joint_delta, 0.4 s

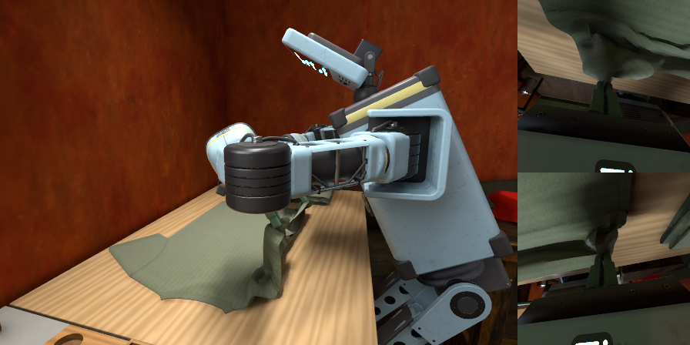R joints 107 51 -97 118 111 -95 67, 309 -221 70, -59 0 -81, 0 -100 0, 4. L joints 115 56 -89 124 117 -101 70, 309 241 149, -51 1 -86, -1 -100 0, 4. Torso joints 404. Base. Camera 145 919 427, 29 -93 -21, -95 -30 1

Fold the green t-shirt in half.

R496464503414527467458499 L509452491383486473435499
